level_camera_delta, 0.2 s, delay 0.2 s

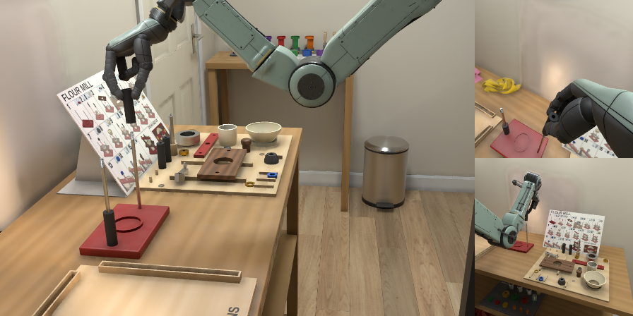R -245 286 1158, -4 93 -36, -100 0 10, 12, tips 20 41 148, 31 72 150, 7 71 150, -13 51 68. Base. Camera 582, -1 36 93, 100 3 0

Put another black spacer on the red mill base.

R501508496499500500488t500517495i498491497m500491496r500501500 B500500500
